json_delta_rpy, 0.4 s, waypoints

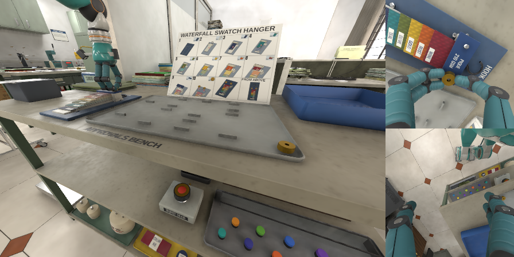R 286 -240 256, 0 -1 -100, 0 100 -1, 126, tips 0 -75 146, 12 74 147, -12 74 147. L 332 608 48, 0 -1 -100, 72 70 0, 16, tips 0 17 129, 12 -17 130, -12 -17 130. Base. Camera 161 61 138, 66 60 -45, 67 -74 0

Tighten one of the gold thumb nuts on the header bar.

{"right": {"position": {"x": 0.3, "y": 0.4, "z": -0.1}, "rotation": {"roll": 0.6, "pitch": -0.3, "yaw": 0.0}, "index": {"index_x": 0.0, "index_y": -0.1, "index_z": 0.0}}, "left": {"position": {"x": 0.4, "y": -0.3, "z": 0.0}, "rotation": {"roll": 0.1, "pitch": -0.3, "yaw": -48.2}, "grip": 0.01, "thumb": {"thumb_x": 0.0, "thumb_y": -7.5, "thumb_z": -3.6}, "index": {"index_x": 0.0, "index_y": 6.6, "index_z": -3.4}, "middle": {"middle_x": 0.0, "middle_y": 7.0, "middle_z": -3.5}}, "base": {"forward": -0.1, "left": 0.4, "turn_left": 0.0}}
